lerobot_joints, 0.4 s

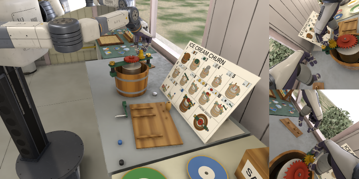R joints 90 -2 -86 62 83 -57 10, 615 178 999, -1 1 -100, 57 82 0, 31, tips 15 24 124, 24 70 125, 6 70 125, -10 41 63, -22 39 57. L joints 108 66 -108 99 91 -51 10, 591 319 1011, 0 0 -100, -91 41 0, 34, tips 15 -22 124, 24 -71 125, 6 -71 126, -10 -40 66, -22 -39 59. Torso joints 673. Base. Camera 724 -758 1341, -13 84 -53, 99 15 0
{"right_j1.pos": 90.0, "right_j2.pos": -1.6, "right_j3.pos": -86.1, "right_j4.pos": 62.1, "right_j5.pos": 82.8, "right_j6.pos": -56.7, "right_j7.pos": 9.8, "right_grip.pos": 32, "right_thumb_x.pos": 14.8, "right_thumb_y.pos": 24.0, "right_thumb_z.pos": 124.3, "right_index_x.pos": 23.8, "right_index_y.pos": 69.9, "right_index_z.pos": 125.4, "right_middle_x.pos": 6.2, "right_middle_y.pos": 69.7, "right_middle_z.pos": 125.0, "right_ring_x.pos": -9.6, "right_ring_y.pos": 41.2, "right_ring_z.pos": 62.8, "right_little_x.pos": -21.7, "right_little_y.pos": 39.4, "right_little_z.pos": 56.8, "left_j1.pos": 108.3, "left_j2.pos": 66.0, "left_j3.pos": -107.8, "left_j4.pos": 99.1, "left_j5.pos": 91.1, "left_j6.pos": -51.3, "left_j7.pos": 10.2, "left_grip.pos": 35, "left_thumb_x.pos": 15.1, "left_thumb_y.pos": -22.4, "left_thumb_z.pos": 124.5, "left_index_x.pos": 24.0, "left_index_y.pos": -71.3, "left_index_z.pos": 125.2, "left_middle_x.pos": 5.9, "left_middle_y.pos": -71.1, "left_middle_z.pos": 125.6, "left_ring_x.pos": -10.0, "left_ring_y.pos": -40.2, "left_ring_z.pos": 65.9, "left_little_x.pos": -21.5, "left_little_y.pos": -39.4, "left_little_z.pos": 59.2, "t1.pos": 672.9, "forward.pos": 0.0, "left.pos": 0.0, "turn_left.pos": 0.0}

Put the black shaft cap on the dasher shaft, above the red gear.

{"right_j1.pos": 93.9, "right_j2.pos": 8.7, "right_j3.pos": -83.9, "right_j4.pos": 71.5, "right_j5.pos": 86.8, "right_j6.pos": -60.5, "right_j7.pos": 8.6, "right_grip.pos": 23, "right_thumb_x.pos": 15.3, "right_thumb_y.pos": 29.0, "right_thumb_z.pos": 123.8, "right_index_x.pos": 23.8, "right_index_y.pos": 67.4, "right_index_z.pos": 124.9, "right_middle_x.pos": 6.5, "right_middle_y.pos": 68.0, "right_middle_z.pos": 124.5, "right_ring_x.pos": -9.7, "right_ring_y.pos": 40.6, "right_ring_z.pos": 65.3, "right_little_x.pos": -21.4, "right_little_y.pos": 38.9, "right_little_z.pos": 58.2, "left_j1.pos": 108.5, "left_j2.pos": 65.7, "left_j3.pos": -107.8, "left_j4.pos": 99.0, "left_j5.pos": 91.1, "left_j6.pos": -51.6, "left_j7.pos": 10.4, "left_grip.pos": 36, "left_thumb_x.pos": 15.2, "left_thumb_y.pos": -22.1, "left_thumb_z.pos": 124.5, "left_index_x.pos": 23.9, "left_index_y.pos": -71.5, "left_index_z.pos": 125.2, "left_middle_x.pos": 5.9, "left_middle_y.pos": -71.3, "left_middle_z.pos": 125.7, "left_ring_x.pos": -10.0, "left_ring_y.pos": -40.2, "left_ring_z.pos": 65.6, "left_little_x.pos": -21.0, "left_little_y.pos": -39.5, "left_little_z.pos": 58.7, "t1.pos": 670.7, "forward.pos": 0.0, "left.pos": 0.0, "turn_left.pos": 0.0}
